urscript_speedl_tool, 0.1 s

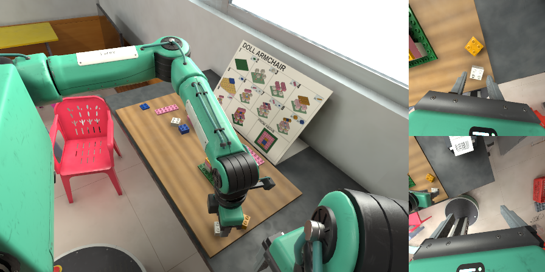R 138 374 71, 0 100 0, 39 0 -92, 110. L 93 584 297, 1 100 1, 11 1 -99, 47. Base. Camera 642, 5 69 72, 100 -8 0

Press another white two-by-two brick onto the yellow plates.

speedl(in_tool([0.000, 0.000, 0.000, 0.00, 0.00, 0.00]), a=5) # right
rq_move(0) # right
speedl(in_tool([-0.009, -0.001, 0.071, 0.00, 0.00, 0.17]), a=5) # left
rq_move(146) # left
set_base([0.000, 0.000, 0.00])
